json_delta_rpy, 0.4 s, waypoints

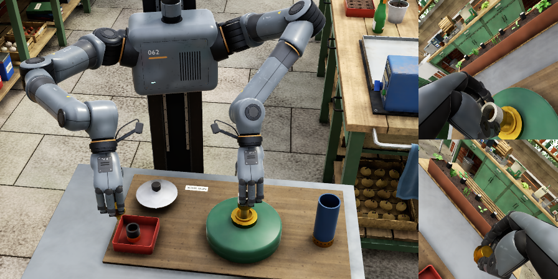R 708 -187 229, 1 0 -100, 100 2 1, 18, tips 17 28 124, 25 62 125, 6 62 125, -13 55 121. L 650 140 164, -1 1 -100, -100 6 1, 31, tips 16 -21 123, 26 -69 125, 6 -69 125, -14 -62 121. Base. Camera 1660 -72 1143, -79 9 -61, 12 99 -1

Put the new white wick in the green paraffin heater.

{"right": {"position": {"x": 0.0, "y": -0.2, "z": 0.0}, "grip": 0.03, "thumb": {"thumb_x": 3.1, "thumb_y": 18.1, "thumb_z": -5.1}, "index": {"index_x": -1.0, "index_y": -12.6, "index_z": -4.2}, "middle": {"middle_x": 0.0, "middle_y": -4.4, "middle_z": -1.7}, "ring": {"ring_x": 0.5, "ring_y": 0.0, "ring_z": 0.0}}, "left": {"position": {"x": 0.3, "y": -0.1, "z": -9.6}, "grip": 0.16, "thumb": {"thumb_x": 1.2, "thumb_y": -10.4, "thumb_z": -1.5}, "index": {"index_x": 0.0, "index_y": 5.9, "index_z": -1.2}, "middle": {"middle_x": 0.0, "middle_y": 5.3, "middle_z": -1.5}, "ring": {"ring_x": -0.4, "ring_y": 0.1, "ring_z": 0.0}}}
